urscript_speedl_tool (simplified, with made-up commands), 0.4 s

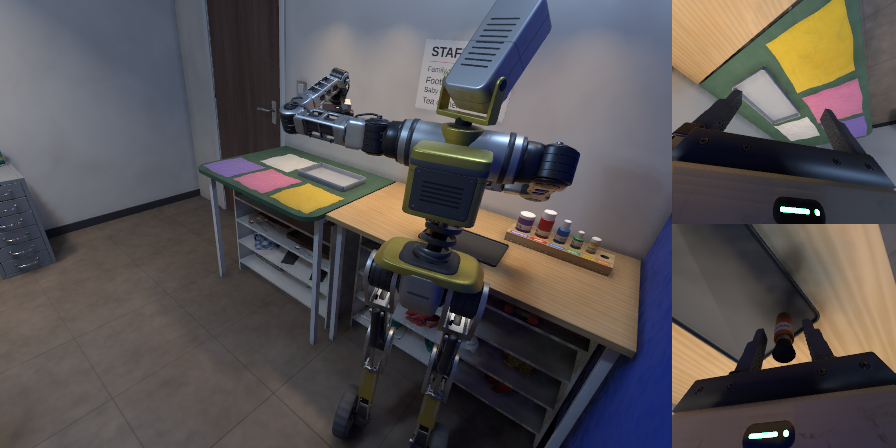R 422 592 1163, 0 100 0, -92 0 -39, 51. L 13 307 1415, -2 95 31, -100 0 -8, 110. Base. Camera 1451, 3 47 88, 100 -6 0

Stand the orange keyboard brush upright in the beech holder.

right: speedl(in_tool([0.000, 0.002, 0.001, 0.01, 0.00, 0.00]), a=5)
right: rq_move(147)
left: speedl(in_tool([0.000, 0.000, 0.000, 0.00, 0.00, 0.00]), a=5)
left: rq_move(0)
set_base([0.000, 0.000, 0.000])
